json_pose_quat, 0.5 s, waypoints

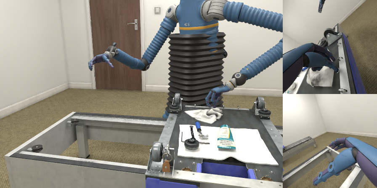R 841 -1 278, 25 85 -47, 97 -24 9, 116, tips 15 -27 139, 23 111 142, 6 111 142, -11 111 137. L 285 462 24, 26 -12 -96, -87 41 -29, 20, tips 15 -23 144, 24 -59 142, 6 -59 142, -9 -32 70. Camera 1417 1495 517, -49 -83 -27, -86 51 -2
{"right": {"position": [0.841, -0.001, 0.278], "rotation": [0.286, -0.661, -0.547, -0.427], "gripper": 0.116, "thumb": [0.015, -0.027, 0.139], "index": [0.023, 0.111, 0.142], "middle": [0.006, 0.111, 0.142], "ring": [-0.011, 0.111, 0.137]}, "left": {"position": [0.285, 0.462, 0.024], "rotation": [0.080, -0.530, 0.835, -0.123], "gripper": 0.020, "thumb": [0.015, -0.023, 0.144], "index": [0.024, -0.059, 0.142], "middle": [0.006, -0.059, 0.142], "ring": [-0.009, -0.032, 0.070]}}

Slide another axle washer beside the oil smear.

{"right": {"rotation": [0.286, -0.660, -0.547, -0.427]}, "left": {"position": [0.285, 0.462, 0.017]}}
